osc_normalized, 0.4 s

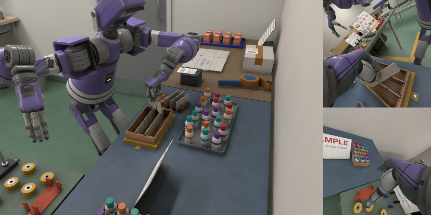R 330 -540 273, 0 -1 -100, 86 -50 0, 96, tips 15 -12 123, 21 106 124, 4 106 125, -13 107 122. L 366 -28 139, 1 -4 -100, 38 92 -4, 0, tips 15 -39 124, 24 -52 126, 7 -53 126, -10 -42 56. Base. Camera 1017 -839 741, -51 68 -53, 81 59 -2

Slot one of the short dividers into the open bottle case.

[0.000, 0.000, 0.000, 0.000, 0.000, 0.000, -1.00, 0.000, 0.000, 0.000, 0.000, 0.000, 0.000, 0.000, 0.000, 0.000, 0.000, 0.000, 0.000, 0.070, -0.239, 0.018, -0.022, -0.015, 0.451, 1.00, 0.000, 0.000, 0.000, 0.000, 0.000, 0.000, 0.000, 0.000, 0.000, 0.000, 0.000, 0.000, 0.000, 0.000, 0.000]
